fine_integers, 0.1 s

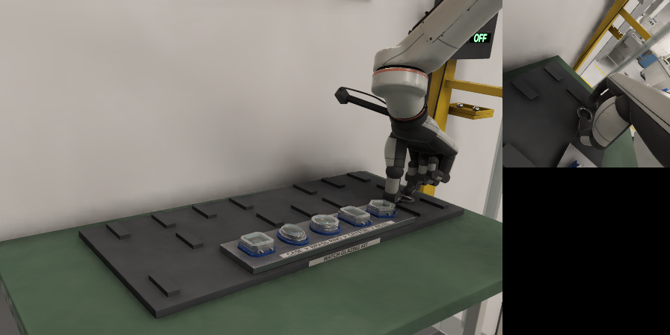R 604 116 15, 0 0 -100, 53 -85 0, 15, tips 25 40 155, 24 91 157, 9 62 93, -14 57 83, -30 58 75. Base. Camera -233 690 370, 91 -28 -30, -28 -96 5
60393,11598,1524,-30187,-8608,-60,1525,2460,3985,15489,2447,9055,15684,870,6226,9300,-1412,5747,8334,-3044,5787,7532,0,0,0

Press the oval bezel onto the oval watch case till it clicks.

60201,11897,2665,-30189,-8603,-56,51,2555,5481,14932,2747,7605,15028,870,6292,9084,-1413,5948,8157,-2997,5816,7427,0,-2,0
